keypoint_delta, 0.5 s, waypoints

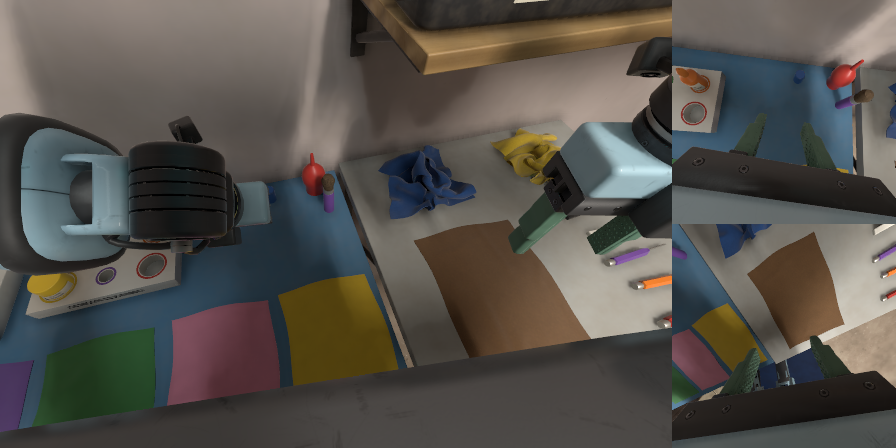R 222 246 148, 0 100 2, 100 0 -1, 70. L -145 360 260, -10 85 52, 99 2 15, 49. Base. Head -8 56. Camera 478, 0 83 56, 100 0 0

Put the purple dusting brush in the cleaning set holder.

R500500500 L621553540517469533516469550 B500500500 E500500
